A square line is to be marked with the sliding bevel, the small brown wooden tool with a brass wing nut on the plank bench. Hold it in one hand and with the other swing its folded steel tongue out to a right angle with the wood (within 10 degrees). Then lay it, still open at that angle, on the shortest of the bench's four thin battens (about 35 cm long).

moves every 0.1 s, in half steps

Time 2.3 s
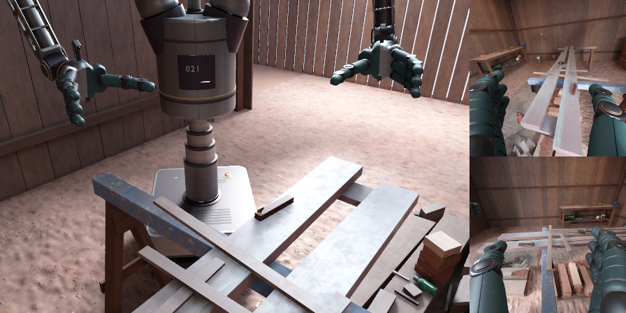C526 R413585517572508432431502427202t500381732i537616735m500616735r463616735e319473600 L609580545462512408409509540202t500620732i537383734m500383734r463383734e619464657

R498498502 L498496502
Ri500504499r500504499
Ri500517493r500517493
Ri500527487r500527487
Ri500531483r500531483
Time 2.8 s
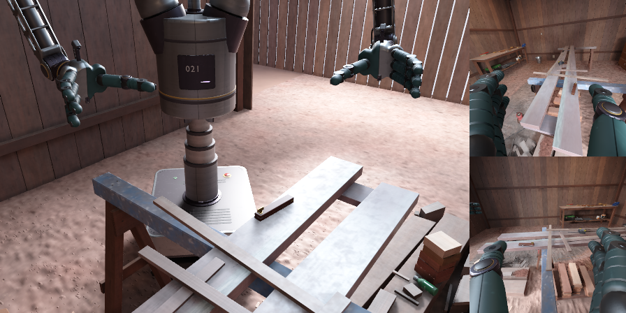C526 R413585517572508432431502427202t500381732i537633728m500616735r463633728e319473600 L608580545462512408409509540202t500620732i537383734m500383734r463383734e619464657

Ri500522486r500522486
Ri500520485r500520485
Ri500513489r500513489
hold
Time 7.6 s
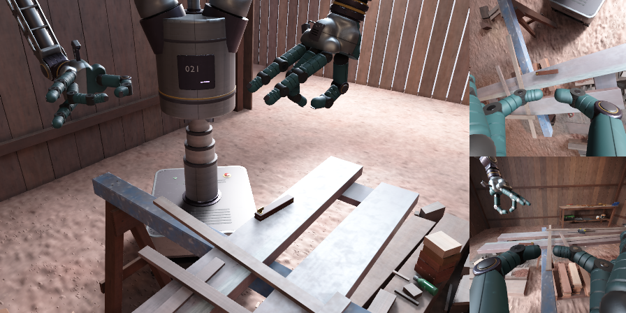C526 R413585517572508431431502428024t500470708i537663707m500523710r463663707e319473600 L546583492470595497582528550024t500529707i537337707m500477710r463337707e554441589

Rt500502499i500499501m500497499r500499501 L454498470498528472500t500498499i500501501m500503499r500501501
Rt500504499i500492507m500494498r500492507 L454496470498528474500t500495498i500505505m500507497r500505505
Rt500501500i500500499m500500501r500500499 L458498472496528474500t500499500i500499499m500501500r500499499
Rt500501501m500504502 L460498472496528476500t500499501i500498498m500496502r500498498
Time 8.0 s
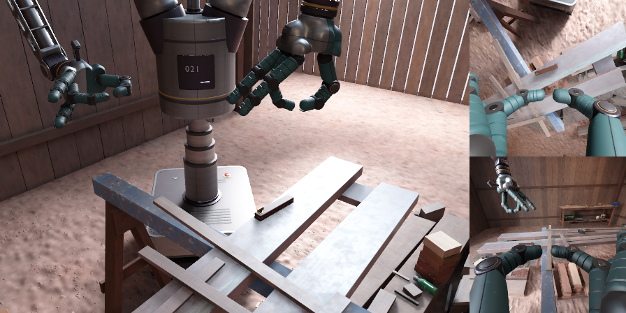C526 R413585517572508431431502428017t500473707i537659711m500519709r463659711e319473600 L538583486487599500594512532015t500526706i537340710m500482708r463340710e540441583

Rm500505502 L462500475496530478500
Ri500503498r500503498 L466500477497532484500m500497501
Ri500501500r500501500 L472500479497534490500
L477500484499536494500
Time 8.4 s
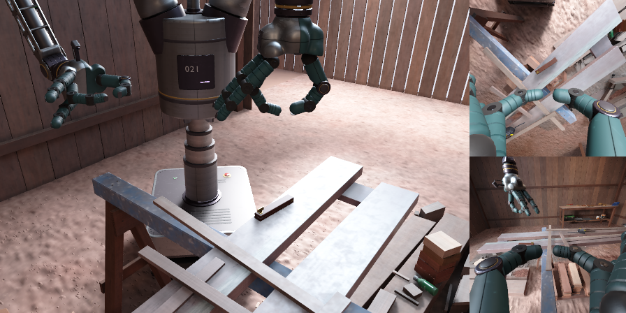C526 R413585517572508431431503428022t500473708i537665706m500523711r463665706e319473600 L531583481499600500600501510021t500526708i537336707m500477711r463336707e530443580

L479500484498538498500
L479498484498538500500
R502496502 L479500484500538502500
L479498484500538500500
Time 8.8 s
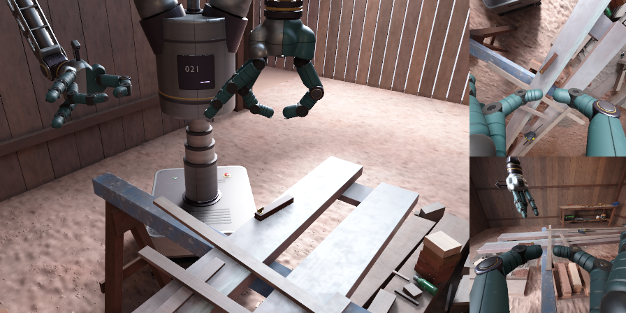C526 R413585517572508431431502427022t500473708i537664707m500523711r463664707e319473600 L526584477500600500598500482021t500526708i537336707m500477711r463336707e529447577

L479498484498538500500
L479500484498536500500
L479500486498536502500
L481498484500536502500
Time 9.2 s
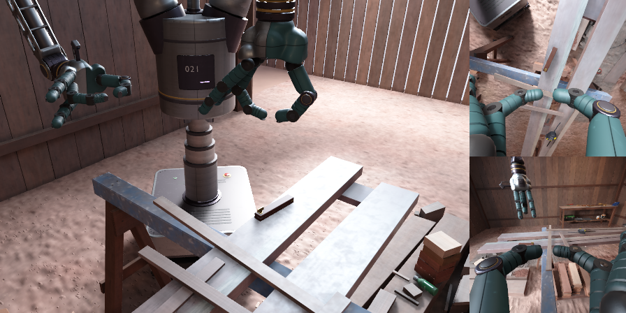C526 R413585517572508432431502427022t500473708i537664707m500523711r463664707e319473600 L522584473501600500590500456021t500526708i537336707m500477711r463336707e528450575

L479498484498538502500
L479498484498538500500
L479498486498538500500
L479498484500536500500
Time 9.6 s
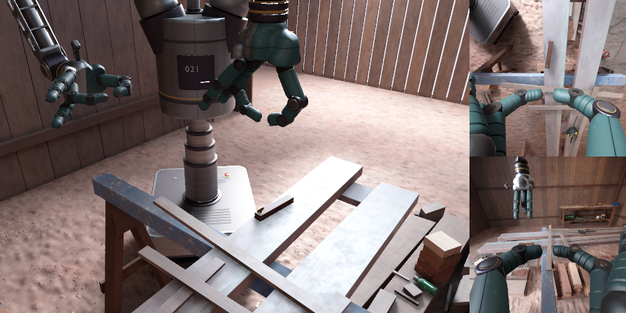C526 R413585517572508432431502427022t500473708i537664707m500523711r463664707e319473600 L517584469500600500575500434021t500526708i537336707m500477711r463336707e528454573

L485500489500528500500
hold
hold
L502496504498498502500
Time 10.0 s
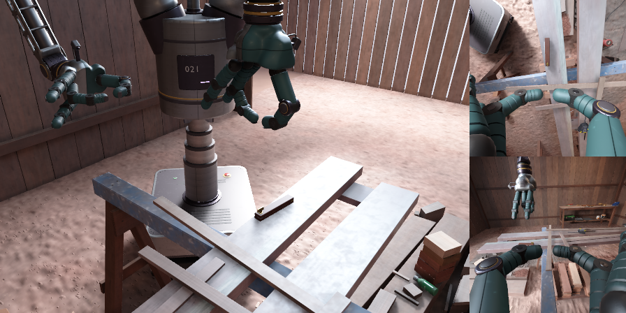C526 R413585517573508432431502427022t500473708i537664707m500523711r463664707e319473600 L515585468501600501566500425021t500526708i537336707m500477711r463336707e527457572

hold
hold
hold
R504494502 L504494504
R504492504
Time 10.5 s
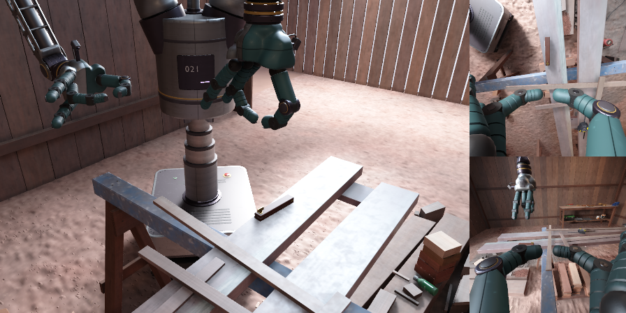C526 R413585517572508432431503427022t500473708i537664707m500523711r463664707e319473600 L515585468500600500566500425021t500526708i537336707m500477711r463336707e527457572

hold
L502496504
L502496504
hold
hold
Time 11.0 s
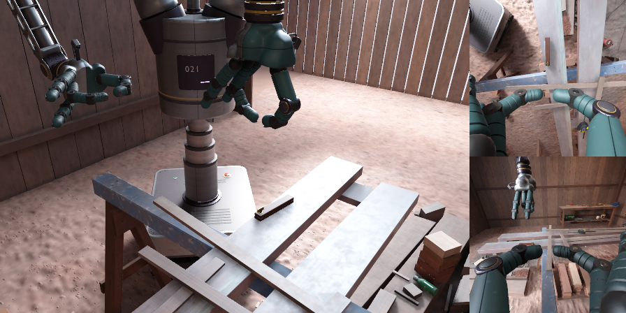C526 R413584518573508432431502427022t500473708i537664707m500523711r463664707e319473600 L515584468500600500566500425021t500526708i537336707m500477711r463336707e527456572

R502502502 L502502502
R502512502e500522496 L502512502e489526493
R502526502e502534496 L502526502e490540495
R502536502e502546496 L502538504e494552495
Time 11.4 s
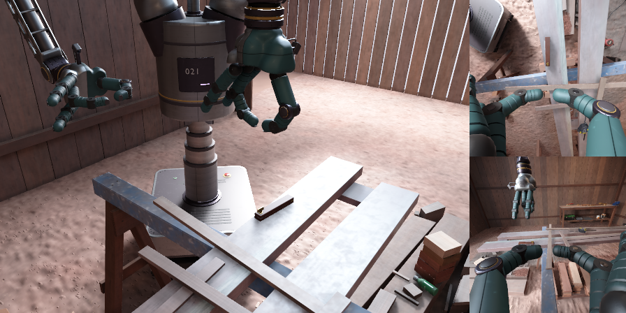C526 R413589518573508432431503427022t500473708i537664707m500523711r463664707e319476600 L515588468500600500566500425021t500526708i537336707m500477711r463336707e527459572

R502544502e500554496 L502544504e497556494
R504548502e501560494 L502548502e497558494
R502546502e501556494 L502546502e497558494
R502542502e500550496 L502544502e499556494
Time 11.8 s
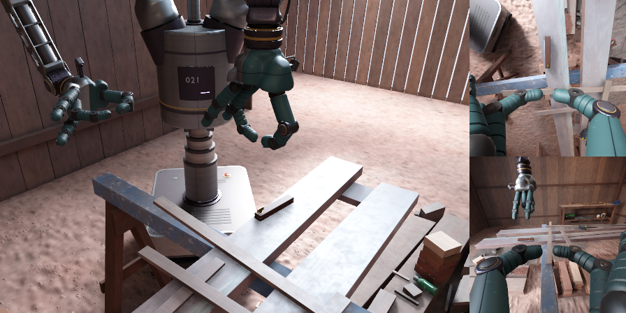C526 R413598517573507432431503427022t500473708i537664707m500523711r463664707e319486599 L515599468500600500566500425021t500526708i537336707m500477711r463336707e526468572

R502536502e502544496 L502536502e498552496
R502538504e502546496 L502538504e496554496
R502540502e502548496 L504540504e496556496
R502540502e502548498 L502542504e496558496
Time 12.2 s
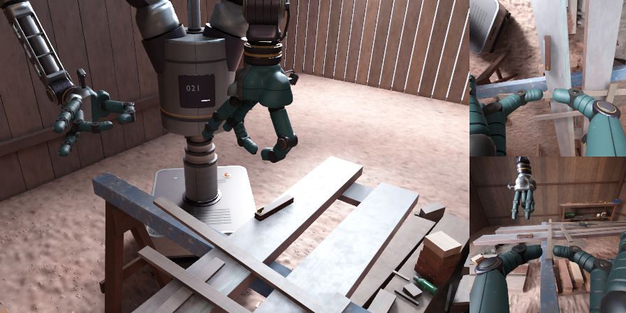C526 R413607518573507432431502427022t500473708i537664707m500523711r463664707e319494599 L515607468500600500566500425021t500526708i537336707m500477711r463336707e526477572

R502542500e502552496 L502544502e499560494
R502542502e502550496 L500542502e499558494
R502542502e500550496 L502542502e499556494
R502538502e500546498 L502536502e496552496
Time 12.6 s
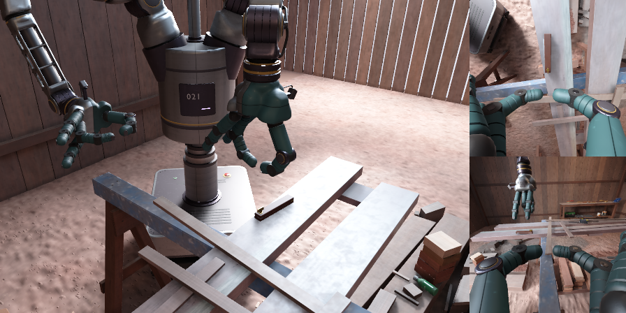C526 R413616518573507432431502427022t500473708i537664707m500523711r463664707e319504599 L515616468500600500566500425021t500526708i537336707m500477711r463336707e527486572

R502538502e502546498 L504538502e496554496
R502538502e502546496 L502538502e498556496
R502540502e502548496 L502542502e499556494
R502538502e502546496 L502538502e496552496
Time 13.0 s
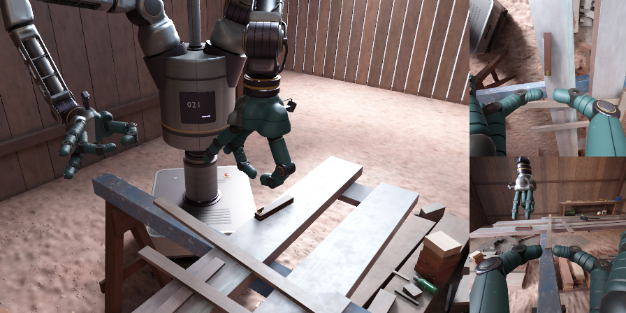C526 R413625518573507432431502427022t500473708i537664707m500523711r463664707e319512599 L515625468500600500566500425021t500526708i537336707m500477711r463336707e527494572

R500538502e502546498 L502538502e496552496
R500538502e502546498 L500538502e498554496
R502536502e502544498 L500536504e498554496
R502528502e504536500 L502530502e498550498
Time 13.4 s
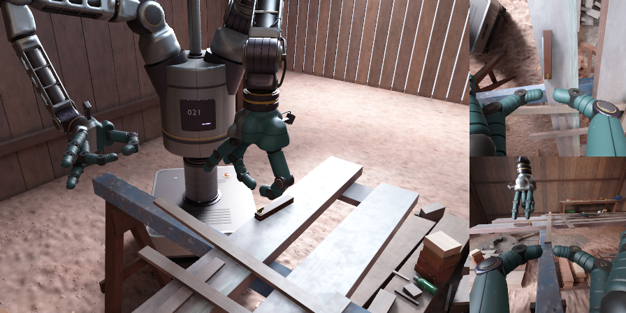C526 R413633518573507432431503427022t500473708i537664707m500523711r463664707e319520599 L515633468500600500566500425021t500526708i537336707m500477711r463336707e527503572

R502516502e502526500 L502518502e496538498
R502504502e502514498 Le496524496
L502496502
hold
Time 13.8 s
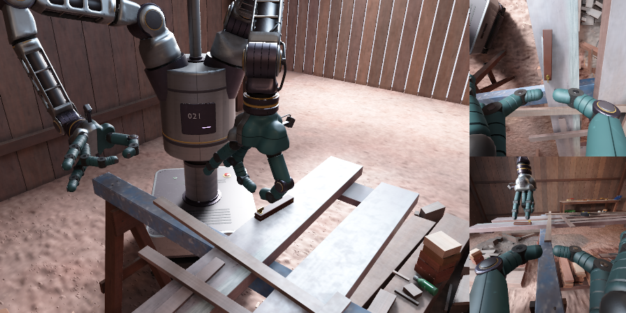C526 R413634518573507432431502427022t500473708i537664707m500523711r463664707e319523600 L515634468500600500566500425021t500526708i537336707m500477711r463336707e526506572

hold
hold
hold
L507520511
L511542515500498500500
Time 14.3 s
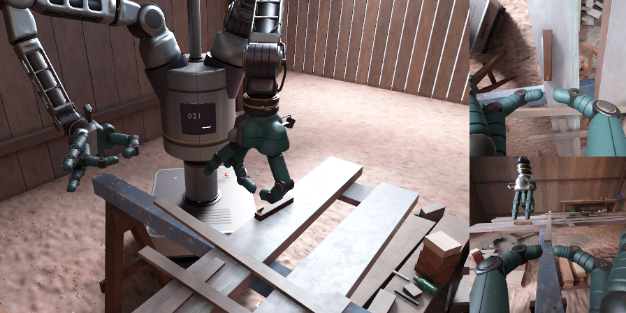C526 R413635518573507432431502427022t500473708i537664707m500523711r463664707e319523600 L515636468500600500566500425021t500526708i537336707m500477711r463336707e527506572

L513556517
L509548511
L505540508
L503534506
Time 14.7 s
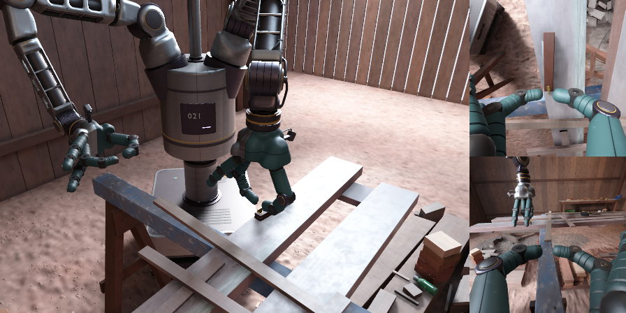C526 R413635518572508432431502427022t500473708i537664707m500523711r463664707e319523600 L517646471500600500567500426021t500526708i537336707m500477711r463336707e528510571

L502520502
hold
hold
hold
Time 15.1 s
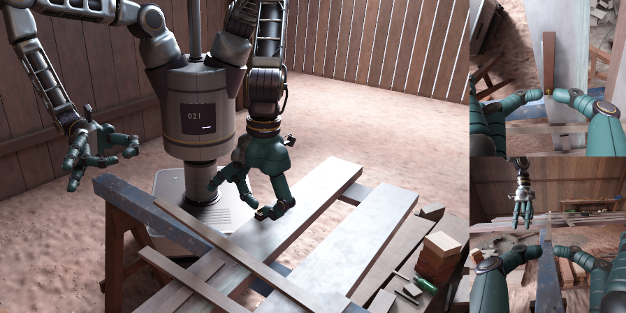C526 R413635518573508432431502427022t500473708i537664707m500523711r463664707e319523600 L517649471500600500567500426021t500526708i537336707m500477711r463336707e528512570

hold
hold
Lt500495500m500505500
hold
Lt500495500m500505500
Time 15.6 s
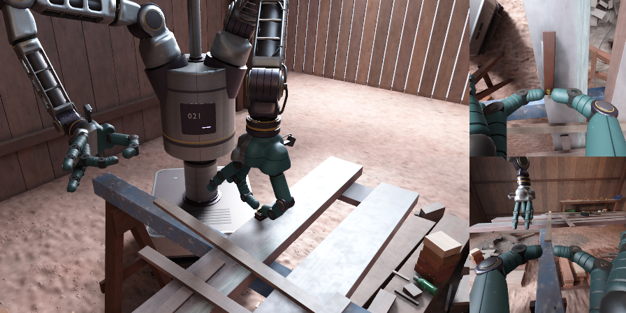C526 R413635518573508432431502427022t500473708i537664707m500523711r463664707e319523600 L517649471500600500567500426013t500522708i537336707m500481711r463336707e528511570

Lt500496500m500505500
Lt500497500m500505500
Lt500497500m500505500
Lt500496500m500505500
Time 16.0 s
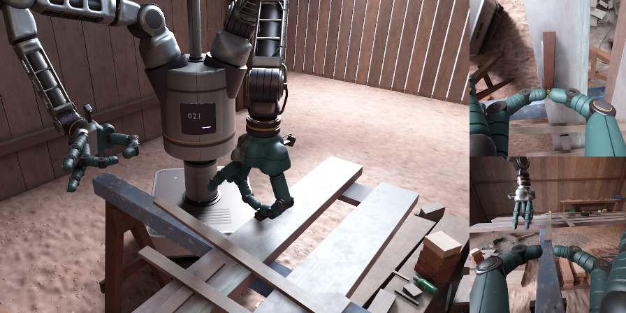C526 R413635518573508432431502427022t500473708i537664707m500523711r463664707e319523600 L517649471500600500567500426004t500519708i537336707m500487711r463336707e528511570

Lt500496500m500505500
Lt500496500
Lt500496497i500503503m500509495r500503503
Lt500490493i500509507m500517488r500509507
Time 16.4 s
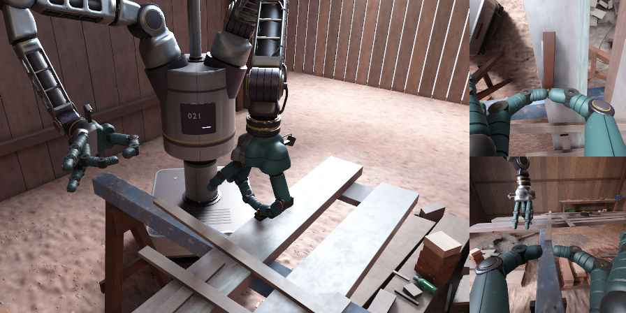C526 R413635518573508432431502427022t500473708i537664707m500523711r463664707e319523600 L517649471500600500567500426001t500517709i537338708m500488711r463338708e528511570

Lt500485489i500510508m500525482r500510508
Lt500485490i500510508r500510508
Lt500484490i500510507m500526483r500510507
Li500511507r500511507
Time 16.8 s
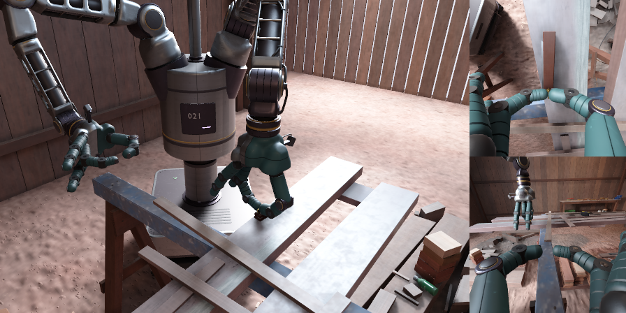C526 R413635518573508432431502427022t500473708i537664707m500523711r463664707e319523600 L517649471500600500567500426000t500517708i537352719m500488711r463352719e528511570

Li500511507r500511507
Li500511507r500511507
Li500511506r500511506
L500502502i500511506r500511506
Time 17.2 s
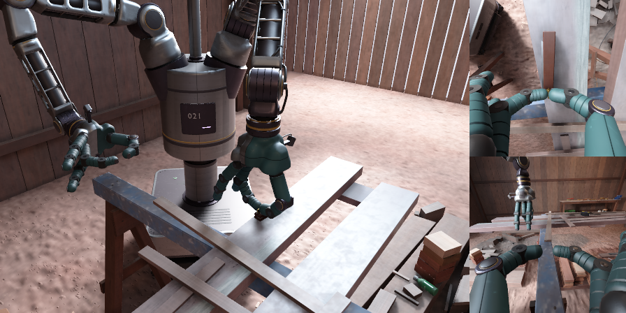C526 R413635518573508432431502427022t500473708i537664707m500523711r463664707e319523600 L517649471500600500567500426000t500517708i537365727m500488711r463365727e528511570

L500506502500496500500i500511506r500511505
L500508502500484500500i500509505r500509505
L500508502500466500500
L500508502500438500500
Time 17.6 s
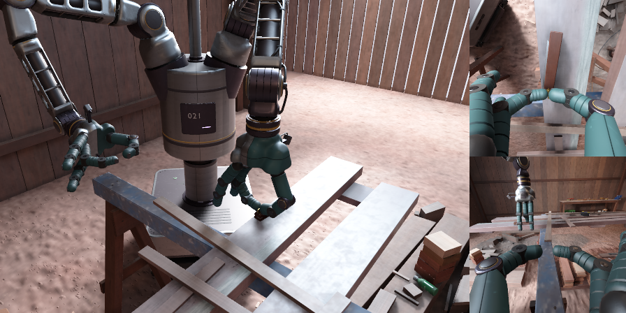C526 R413635518573507432431502427022t500473708i537664707m500523711r463664707e319523600 L517649471500600500578500437001t500517708i537375732m500488711r463375732e527511570

L500508502500412500500
L500508500500400502500
L500508500500398502500
L502506500500398500500
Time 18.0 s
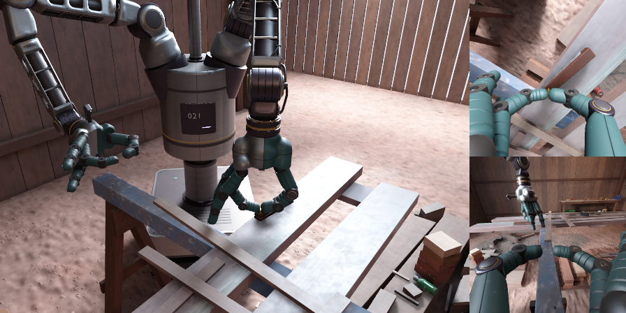C526 R413635518572507432431502427022t500473708i537664707m500523711r463664707e319523600 L517649470499600500600501501001t500517708i537376732m500488711r463376733e522510570

L502506498500398500500
L502506498500398500500e459516490
L504506500500398500500
L504506500500398500500
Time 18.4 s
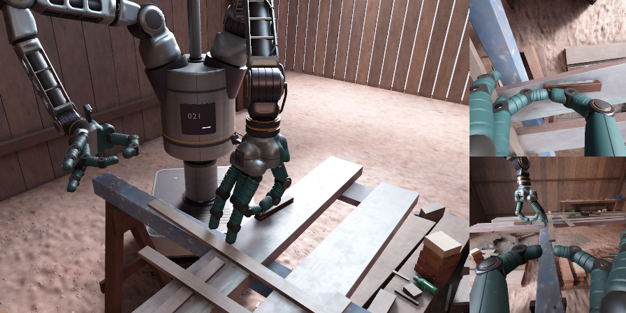C526 R413635518572508432431502427022t500473708i537664707m500523711r463664707e319523600 L517649470500600500574500567001t500517708i537376732m500488711r463376733e515510570

L506506501500398500500
L506506501500398500500
L506506503502398500500
L506506503500398502500
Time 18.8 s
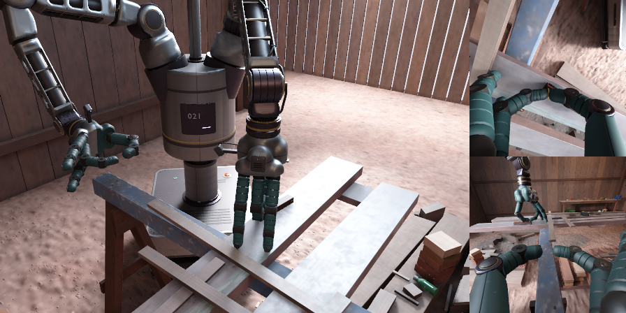C526 R413635518572508432431502427022t500473708i537664707m500523711r463664707e319523600 L517649469500600500512500599001t500517708i537376733m500488711r463376733e509511569

L506506505500398500500
L506506505500398500500e464518495
L506506505500404500500
L504506504500438500500
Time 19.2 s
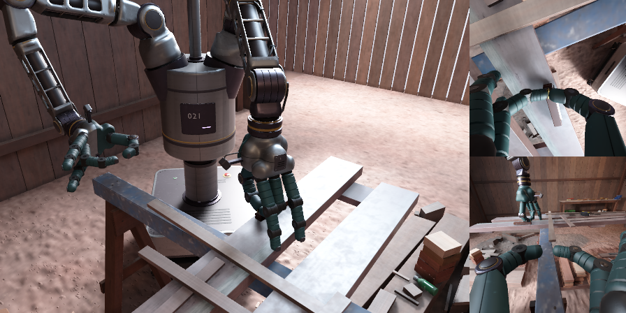C526 R413635518572508432431502427022t500473708i537664707m500523711r463664707e319523600 L518649469499600500446500584001t500517708i537376733m500488711r463376733e503512569

L503506506500476498500
hold
hold
L503504506t500488493m500521487
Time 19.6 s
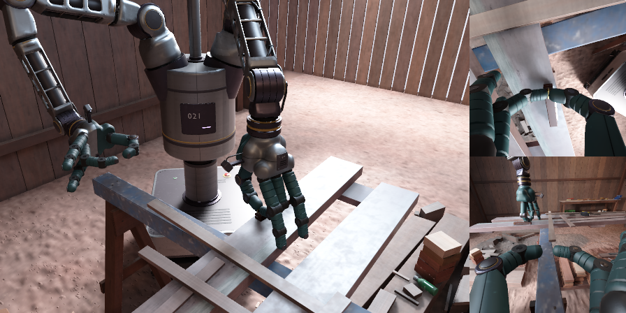C526 R413635518573508432431502427022t500473708i537664707m500523711r463664707e319523600 L518649469500600500443500582001t500517708i537376733m500488711r463376733e502512569

L503500506t500496498m500508496
L503498506t500501500m500499500
L504496504t500502500
Lt500502500m500498500
L502492502t500503500m500497500
L502472502t500506500i500493497m500493500r500493497
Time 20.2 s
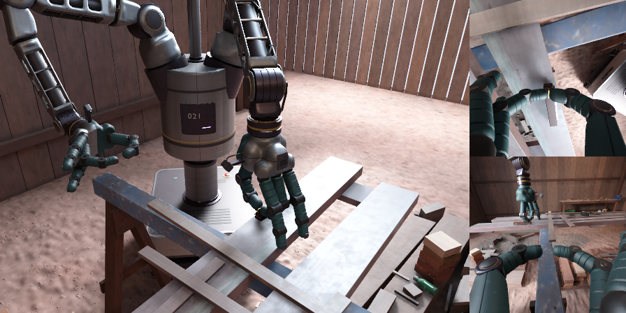C526 R413635518573508432431502427022t500473708i537664707m500523711r463664707e319523600 L518649470500600500443500582005t500519708i537376733m500486711r463376733e502511569

L502450502500502500500t500510500i500478488m500488500r500478488
L504442504500506500500t500514500i500470482m500485500r500470482
L505452506500514500500t500516501i500475483m500483500r500475483
L507470509500522500500t500515508i500483487m500483509r500482487
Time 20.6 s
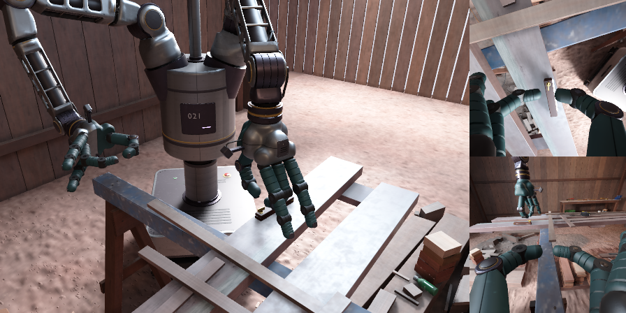C526 R413635518573507432431502427022t500473708i537664707m500523711r463664707e319523600 L518640470500600500447501585034t500533708i537348716m500470711r463348716e502505571

L509480509500528500500t500516520i500490491m500485518r500489491
L509490511502532500500t500516521i500493495m500485520
L511494511502536500500t500517514i500496497m500488511r500498498
L511496511502538500500t500517506m500483506r500494495
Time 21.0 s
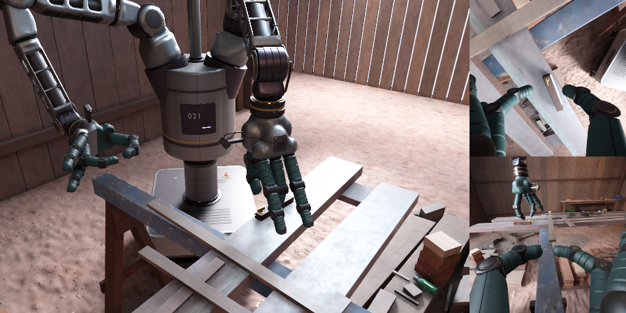C526 R413635518573507432431502427022t500473708i537664707m500523711r463664707e319523600 L520638472500600500467500594076t500553730i537336707m500450732r463341711e505502573

L513496513500538500500t500517501m500481502
L513496513500536500500t500517499m500479502r500497497
L511494513500536500500t500519499m500481500e510500499
L511496513500536500500t500521500m500482500
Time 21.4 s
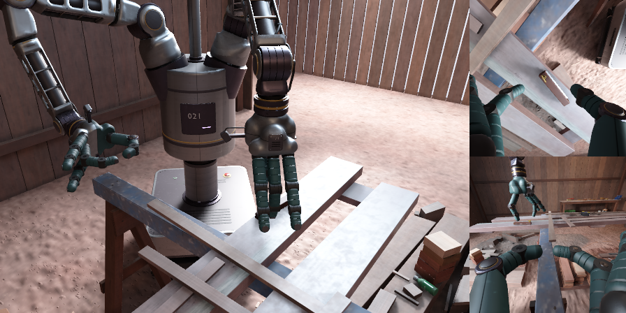C526 R413635518573507432431502427022t500473708i537664707m500523711r463664707e319523600 L522638474500600500494500600122t500575732i537336707m500425735r463336707e509500574

L511496511500536500500t500520500m500483500
L513496513500536500500t500518500m500484500
L513496513500536500500
L511496513500536500500
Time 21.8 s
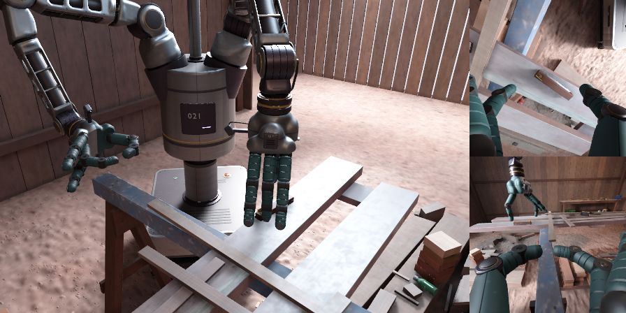C526 R413635518573507432431502427022t500473708i537664707m500523711r463664707e319523600 L524637476500600499520501598163t500597733i537336707m500406735r463336707e513497575

L511496513502536500500
L511496511500536500500t500500499
L513496511500536500500
L511496513500536500500
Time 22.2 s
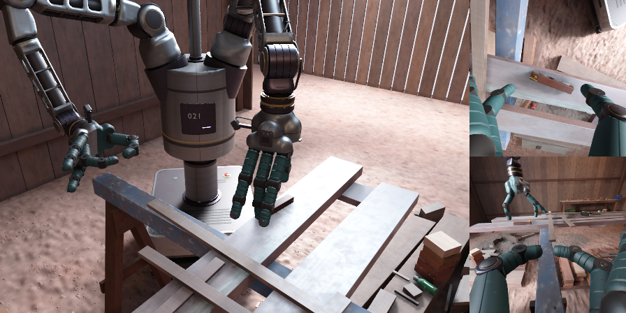C526 R413635518573507432431502427022t500473708i537664707m500523711r463664707e319523600 L526637478500600499545501589166t500598732i537336707m500404735r463336707e517496576

L511496513500536500500
L511496511500536498500
L511496511500532498500
L507496509500520500500
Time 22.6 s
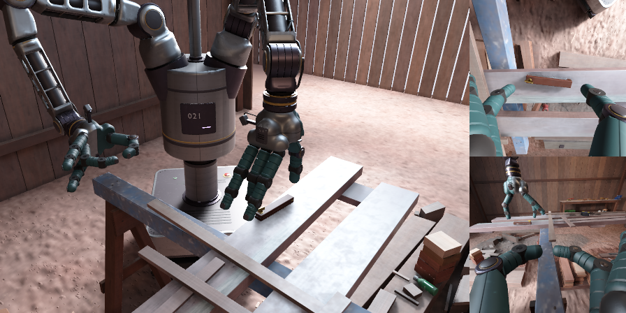C526 R413635518573507432431502427022t500473708i537664707m500523711r463664707e319523600 L528637480500600499567500574166t500598732i537336707m500404735r463336707e520494577

hold
hold
hold
L502496502500500500500
